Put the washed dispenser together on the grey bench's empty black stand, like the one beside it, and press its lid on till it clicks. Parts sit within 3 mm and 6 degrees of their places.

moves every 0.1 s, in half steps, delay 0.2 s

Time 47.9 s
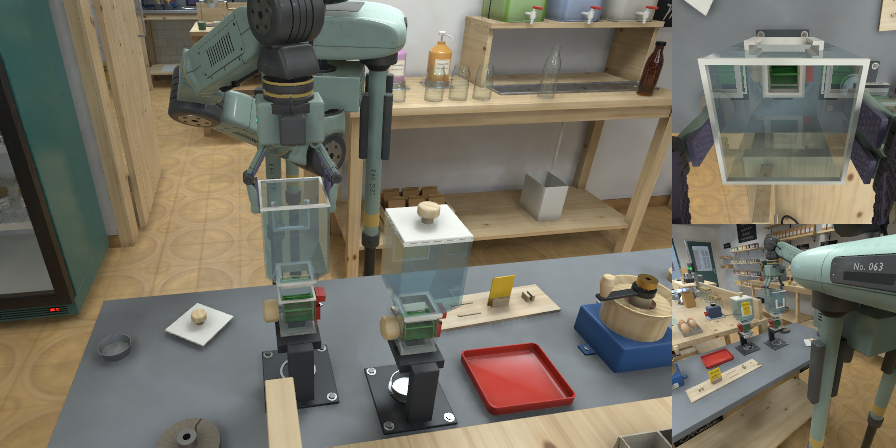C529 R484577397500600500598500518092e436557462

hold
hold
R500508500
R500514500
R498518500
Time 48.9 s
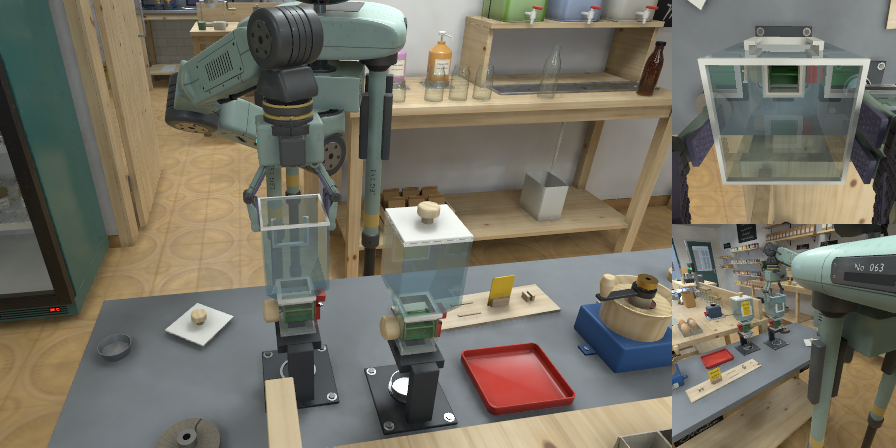C529 R484582396500600500598500519092e435559462

R500504500500500500514
hold
hold
hold
hold
hold
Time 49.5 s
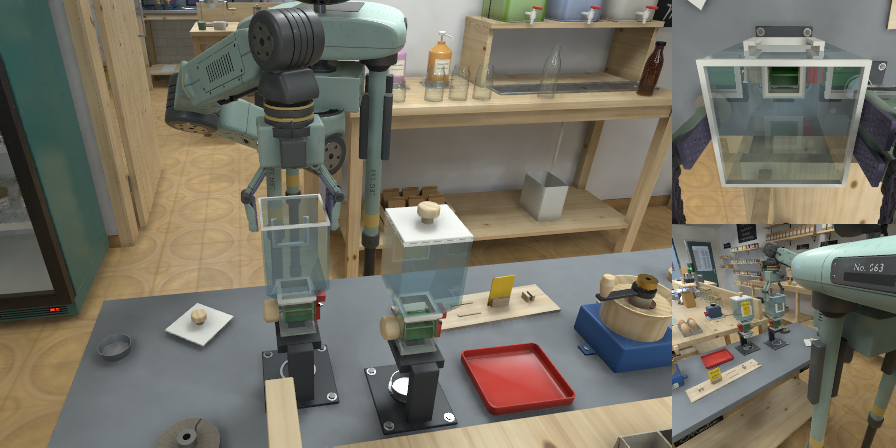C529 R484583396500600500598500519103e434559462

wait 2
R500466500
R503434505500502500460
R511422536500514500460e517452523
R521438565500526500460e499450543
R540458585500534500460e492464541
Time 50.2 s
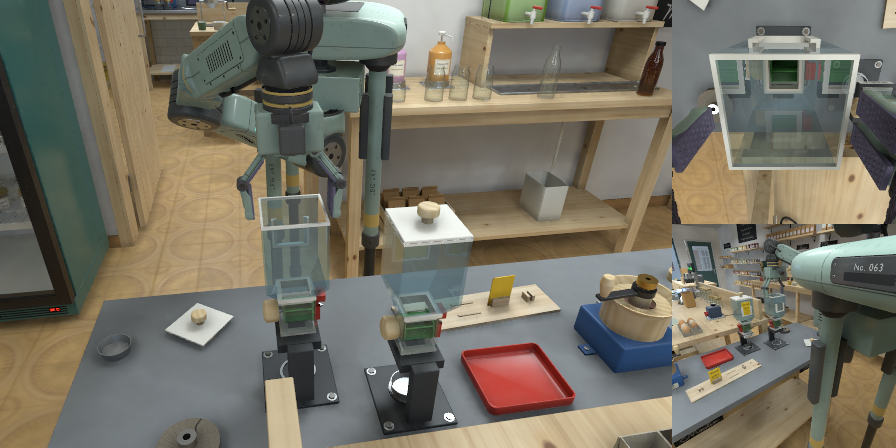C529 R484576397501600500598499518106e437556462

R561484586500536500460e492486523
R577512578502536500460e499496506
R584528567502536500463e505498495
R590540558502536500500e514500485
R593546549500536498500e522504479
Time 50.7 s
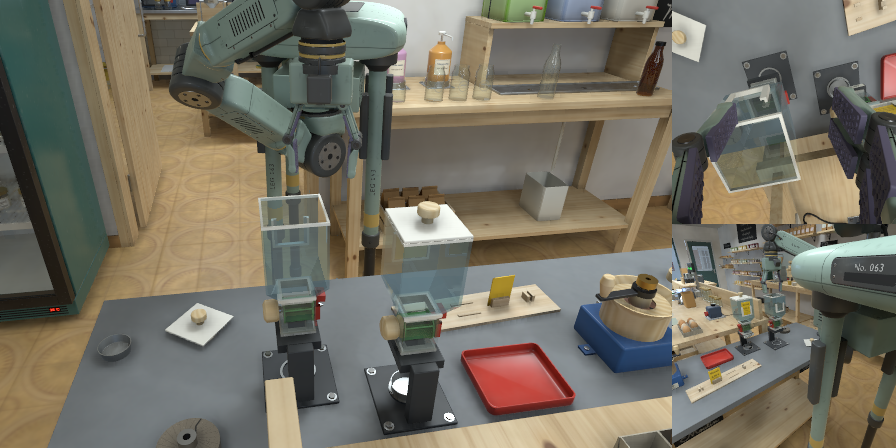C529 R499569417500600499599500487065e437548469

R596554545500536498500e529508468
R593554538502536499500e535524451
R594558536502536499500e543536437
R593560532500536498500e549540436
R592560530500536498500e558534443
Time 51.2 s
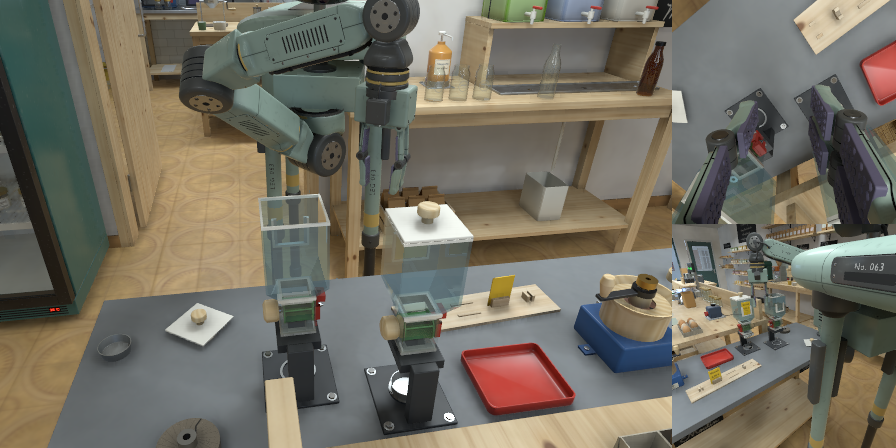C529 R520580428499600499591500459042e443550462

R592560530500534498500e564538444
R594562528500536498500e567526455
R593564526500536500500e570524460
R591564523500536500500e574528461
R589564523500534498500e574522469
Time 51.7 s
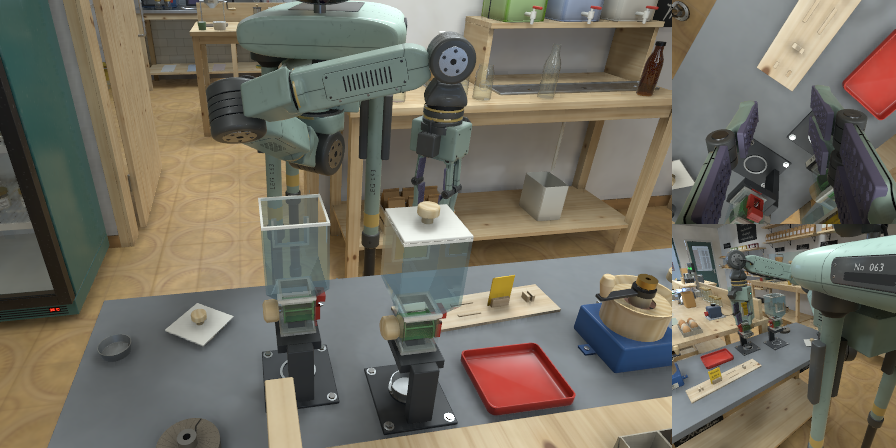C529 R544595436500600500574500432042e458558448

R590564521499536498500e575528472
R590566521499536498500e582536471
R591568517500536498500e582534478
R589566516500534498500
R577556513499530498500
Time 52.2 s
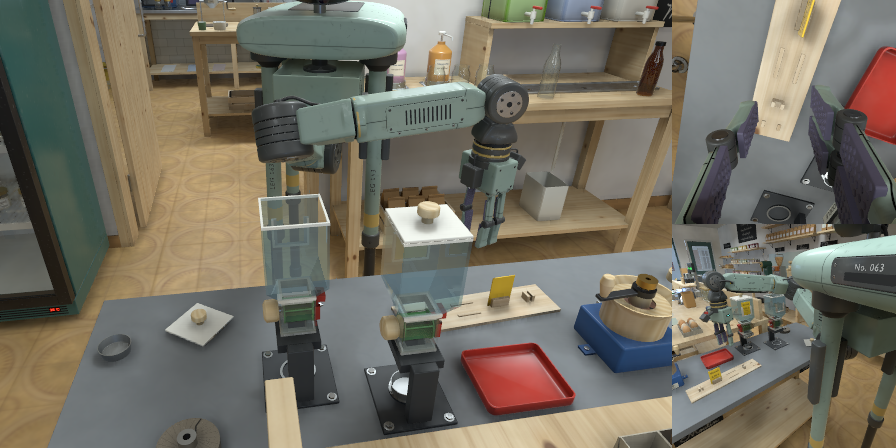C529 R568612442499600500549500413042e479566439

R561546511499524498500
R532526504500514498500
R511508499500506498500
hold
hold
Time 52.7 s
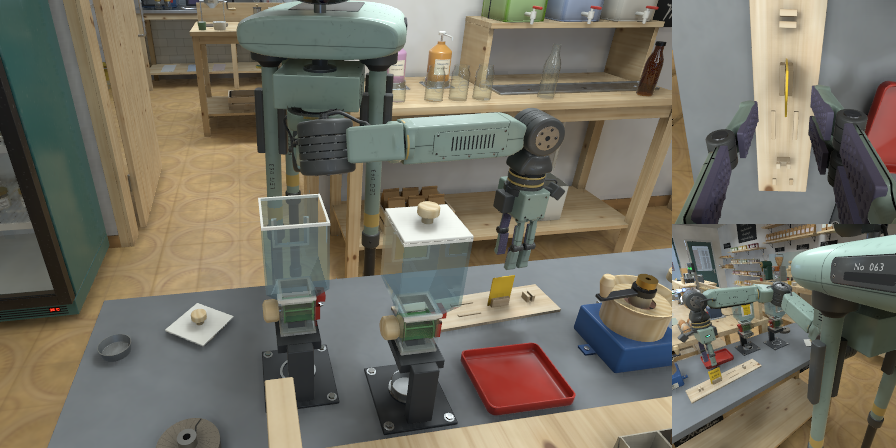C529 R585626446500600500527501404042e495570437

R498524500500500500472
R497548497500502500500
R497558497
R499548498
R500528500
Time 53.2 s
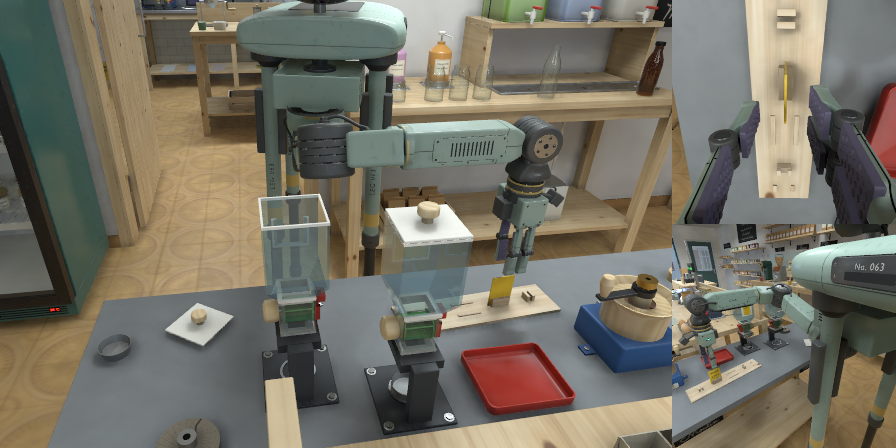C529 R585632445500600500525500403032e495573436

hold
hold
R500500500500500500486
R500500500
hold
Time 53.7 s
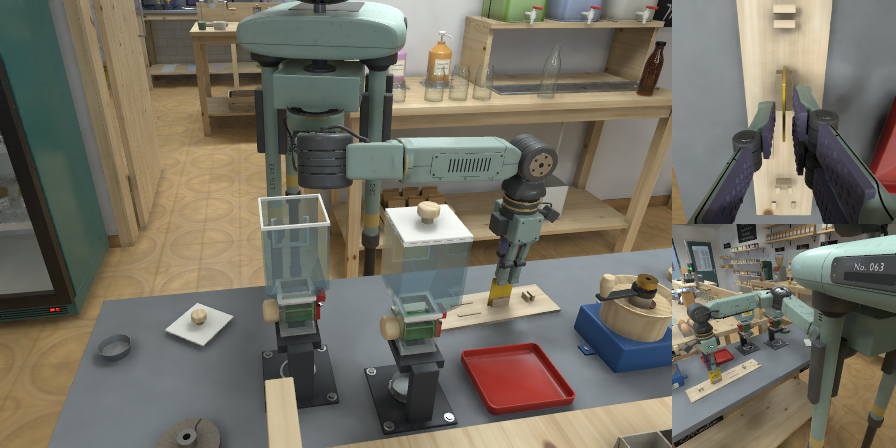C529 R585637445500600500525500403014e495575436

hold
hold
hold
hold
hold
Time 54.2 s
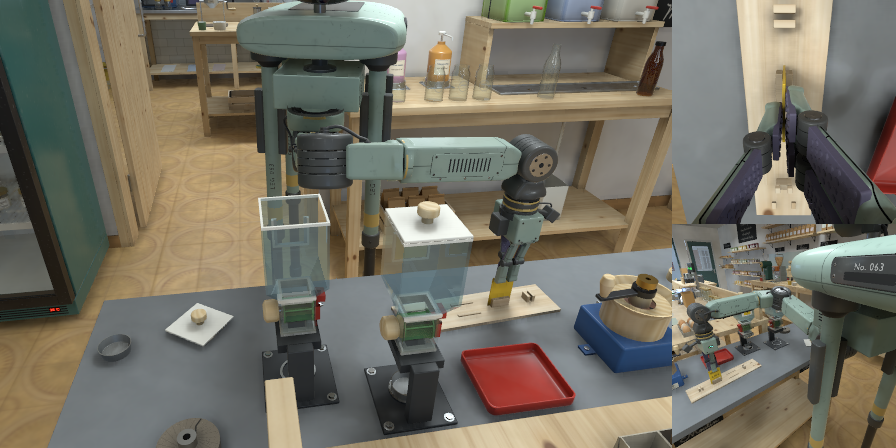C529 R585637445500600500525500403002e495575436

hold
hold
R500468500
R494438499
R471424493
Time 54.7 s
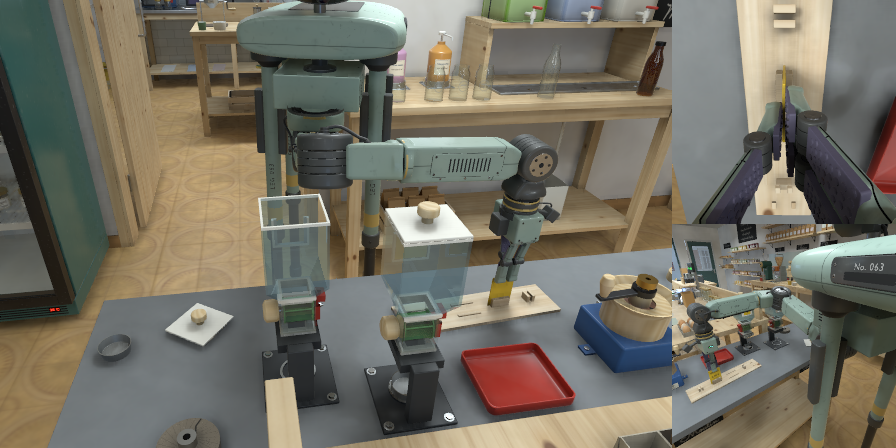C529 R585635445500600500525500403001e495574436

R444430486500500498500
R419438477500502498500
R407444474500502498500
R404448473502502499500
R401448475502502499500
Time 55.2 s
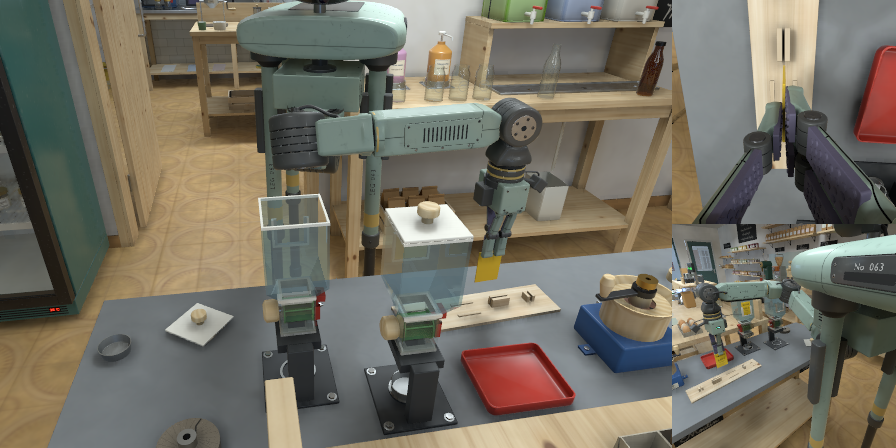C529 R572619442502600500525500403001e484567438

R401448475502502499500
R404446473
R404446473500502498500
R402446473500502498500
R402448473
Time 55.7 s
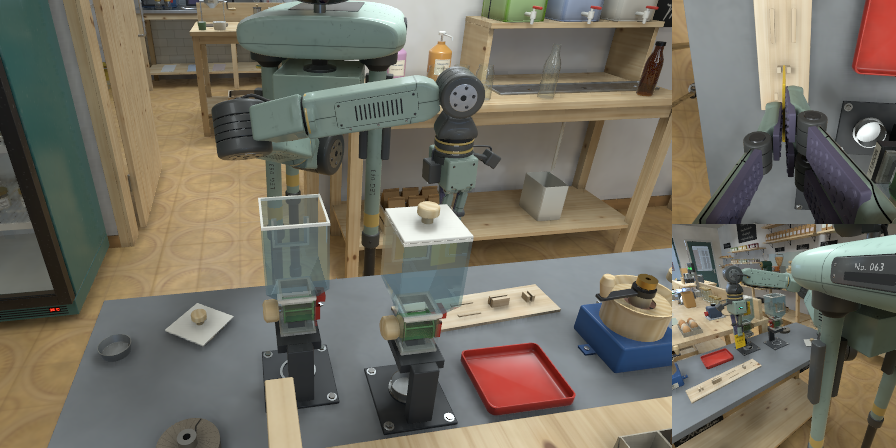C529 R547605435504600501523500403001e459565444

R404450473502502499500
R404450473
R402446473500502498500
R404446473500502498500
R402446473e452480552
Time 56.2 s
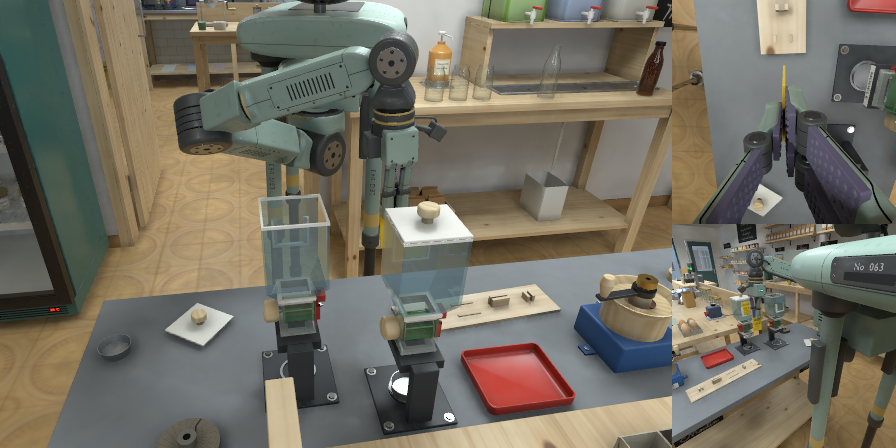C529 R522591428507600502522500402001e440566453

R404448473502502499500e460474552
R404446473
R404448473500502498500e474486539
R404448471500502498500e477468550
R415452470e489454551
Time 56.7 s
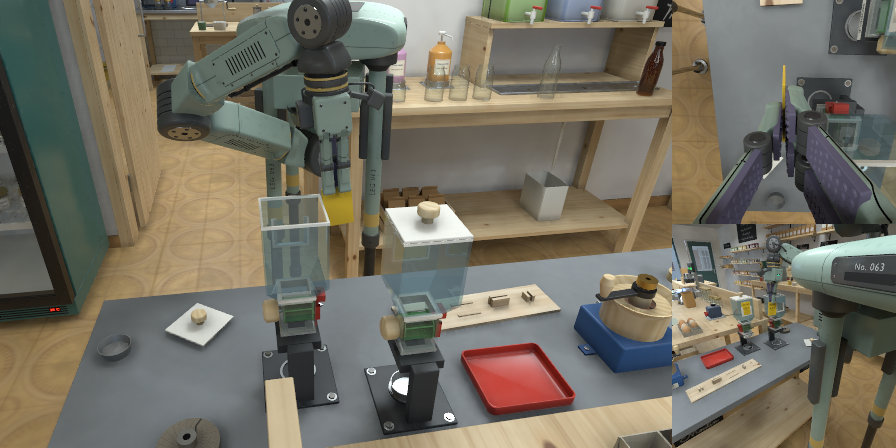C529 R494576421510599503520501402001e427562467

R433460464500502500500e503452538
R461472451e520464509
R491486446e531478485
R506496462e525490484
hold
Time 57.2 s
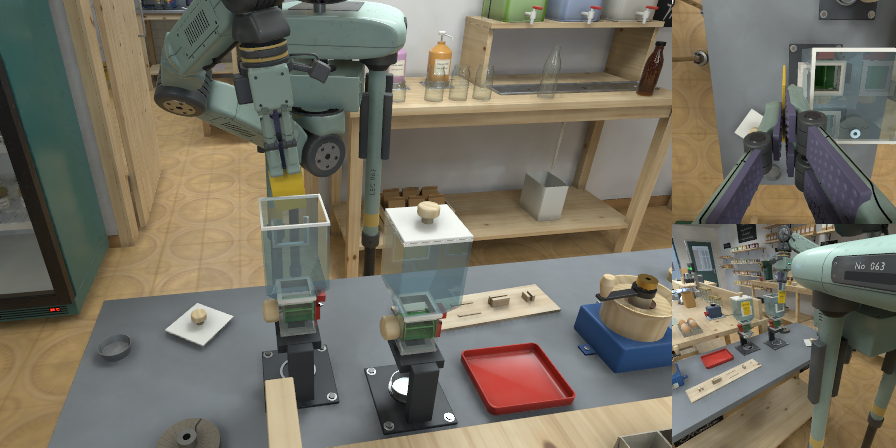C529 R479567412512599503519501402001e427553474

R500500498498500500500
R500500500
hold
R503502495
R502502490
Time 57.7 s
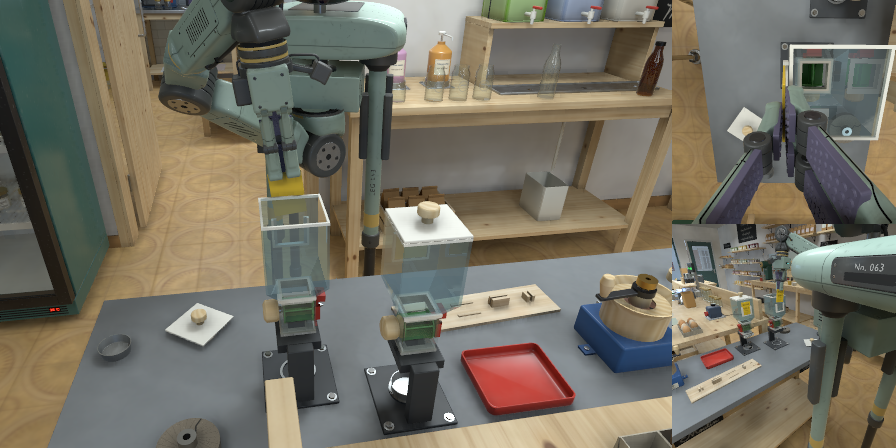C529 R480567409511599503519500402001e430552472

R500506492
R499510498
R496508499
R492504498
R494506499
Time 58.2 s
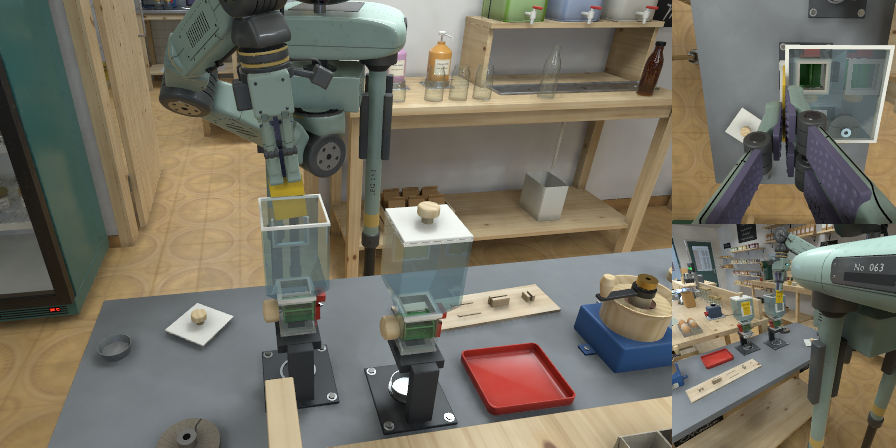C529 R480568407511599503519501402001e430553471

R498512500
R500510500
hold
hold
hold
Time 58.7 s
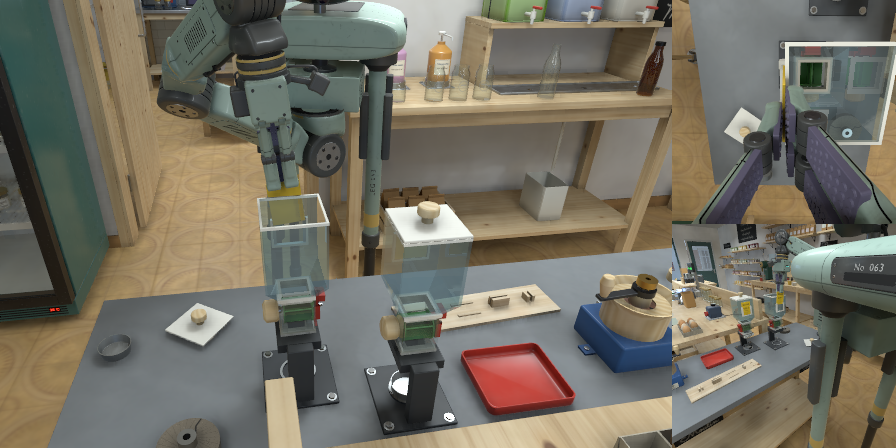C529 R479570407511599503519501402001e429554471

R508506502498500510500
R514514503496500517500
R516518504496500517500
R510518502497500512500
hold
R500504500
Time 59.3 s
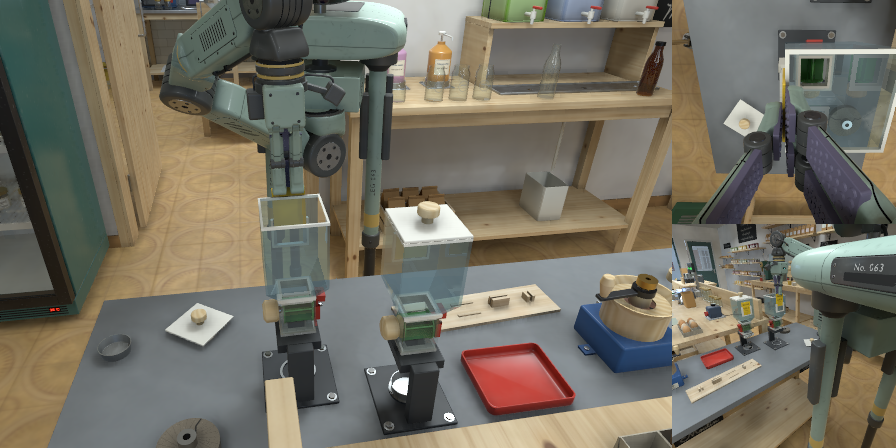C529 R482573408501600500519500402001e431552471

hold
hold
R500500500500500500510
R500500500500500500506
hold
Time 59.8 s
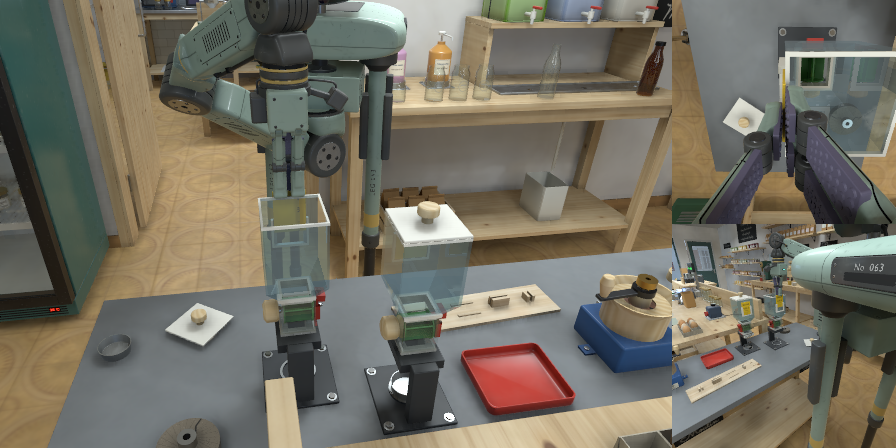C529 R482574408500600500519500402002e431552471

hold
hold
hold
hold
hold
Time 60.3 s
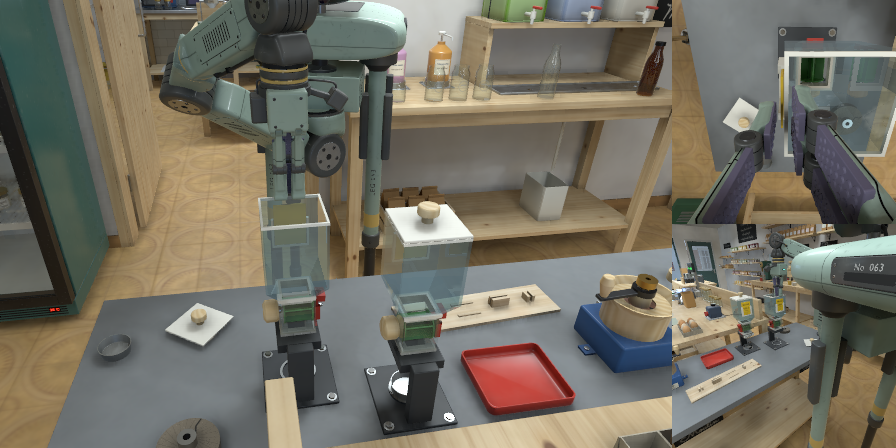C529 R482574408500600500519500402012e431552471

hold
hold
R496490524
R489484551
R473494574499496506500
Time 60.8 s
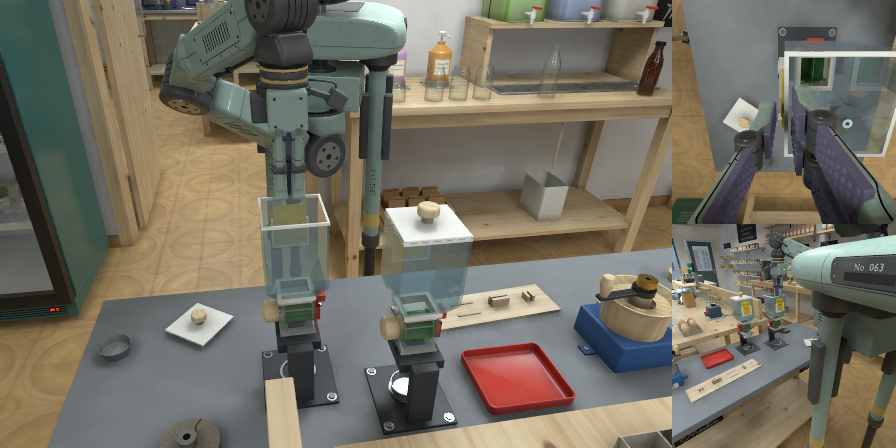C529 R482574408500600500519500402012e431552471

R457518580497490512540
R439544563497482518540
R427562537496478524540
R420574513494476525540
R417578502492476525540
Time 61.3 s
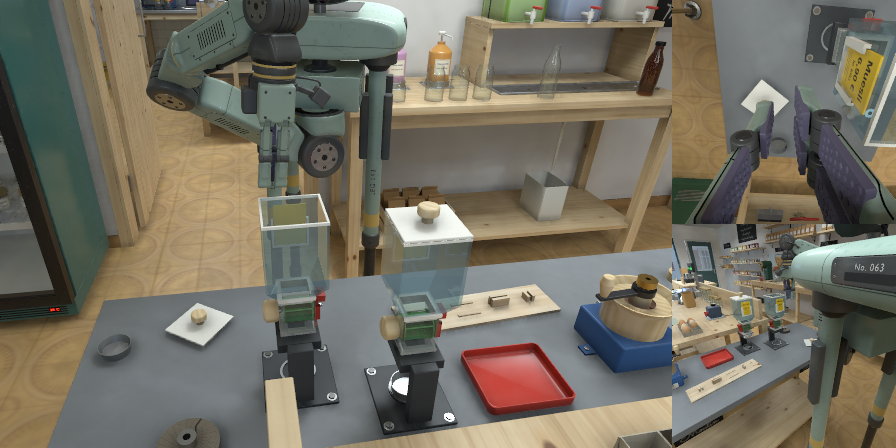C529 R469579425488599496529500404024e418555486

R419576494490476524540e460538545
R420578490489476526535e467516564
R423576487488476524500e471516565
R421576486488476524500e469532558
R422576484486476521500
